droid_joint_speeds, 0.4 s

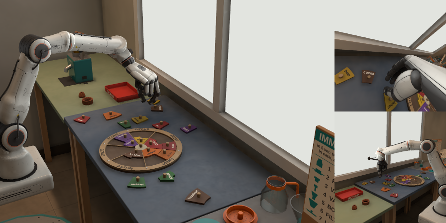R joints -15 22 85 -58 72 59, 718 59 868, 0 -1 -100, 66 -75 0, 18, tips 22 47 177, 33 85 178, 9 86 178, -14 57 94, -30 55 85. Torso joints 307. Base. Camera -122 -1614 1696, 44 78 -43, 87 -50 -1

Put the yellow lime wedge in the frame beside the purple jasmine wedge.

[-0.25, 0.62, -0.86, -0.12, 0.45, -0.08, 0.87, 0.000, 0.000, 0.000, 0.000, 0.000, 0.000, 0.000, 0.000, 0.000, 0.000, 0.000, 0.000, 0.000, 0.000, 0.000, 0.000, 0.000, 0.000, 0.000]
